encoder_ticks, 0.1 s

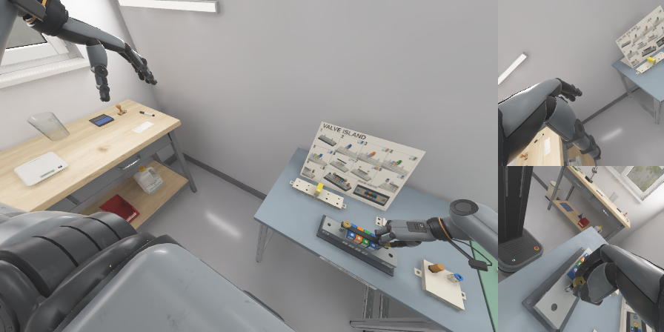R joints 43 62 -54 81 112 -71 -87, 536 -280 107, 0 0 -100, -19 98 0, 16, tips 15 30 123, 25 62 124, 6 63 124, -14 43 57. L joints -40 76 85 120 101 -98 11, 328 508 553, 0 0 -100, -100 0 0, 96, tips 17 13 122, 29 -106 123, 6 -107 125, -18 -107 121. Torso joints 815. Base. Camera 117 39 720, 58 35 -73, 51 -86 0
2536,2748,1434,2966,3326,1236,1058,16,15,30,123,25,62,124,6,63,124,-14,43,57,1596,2908,3015,3415,3197,935,2173,96,17,13,122,29,-106,123,6,-107,125,-18,-107,121,815,0,0,2048

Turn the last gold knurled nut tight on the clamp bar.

2525,2759,1441,2983,3325,1271,1098,1,26,68,106,24,45,118,6,46,116,-13,43,56,1596,2910,3011,3411,3196,938,2172,96,17,13,122,29,-106,123,6,-107,125,-18,-107,121,815,0,0,2048
